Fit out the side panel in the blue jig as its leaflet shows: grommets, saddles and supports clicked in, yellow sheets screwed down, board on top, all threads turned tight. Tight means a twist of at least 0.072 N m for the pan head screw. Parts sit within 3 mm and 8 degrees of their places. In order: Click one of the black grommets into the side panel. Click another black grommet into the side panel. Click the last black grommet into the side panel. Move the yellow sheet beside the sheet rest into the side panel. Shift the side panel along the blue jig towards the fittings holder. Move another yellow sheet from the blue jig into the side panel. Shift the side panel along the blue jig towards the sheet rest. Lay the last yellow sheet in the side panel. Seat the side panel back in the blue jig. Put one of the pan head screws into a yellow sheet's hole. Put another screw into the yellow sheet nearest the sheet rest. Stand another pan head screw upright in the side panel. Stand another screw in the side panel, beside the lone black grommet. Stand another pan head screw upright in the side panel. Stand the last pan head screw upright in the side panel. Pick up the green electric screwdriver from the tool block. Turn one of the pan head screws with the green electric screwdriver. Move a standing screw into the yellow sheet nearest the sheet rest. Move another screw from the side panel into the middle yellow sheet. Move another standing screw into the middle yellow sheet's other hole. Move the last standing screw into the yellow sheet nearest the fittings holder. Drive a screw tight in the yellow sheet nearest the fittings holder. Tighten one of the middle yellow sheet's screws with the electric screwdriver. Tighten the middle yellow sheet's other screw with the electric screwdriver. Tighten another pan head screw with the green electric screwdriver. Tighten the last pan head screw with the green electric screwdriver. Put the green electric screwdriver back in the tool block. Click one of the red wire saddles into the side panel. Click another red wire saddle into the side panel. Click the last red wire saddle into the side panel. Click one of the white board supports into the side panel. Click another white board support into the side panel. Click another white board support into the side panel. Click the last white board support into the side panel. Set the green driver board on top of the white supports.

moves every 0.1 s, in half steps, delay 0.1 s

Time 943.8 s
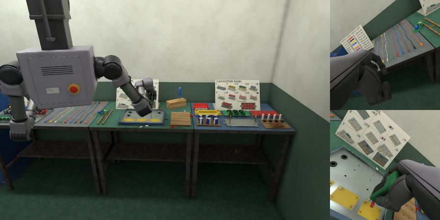C524 R469660651500600501509499600035t516521624i523571626m505571626r487568621l468565609e468630547 L283651587500600500521500402009t515470608i522437610m505456574r489460566l473462559e306643496

hold
R501510496
hold
R500510494500502500500
R499510496
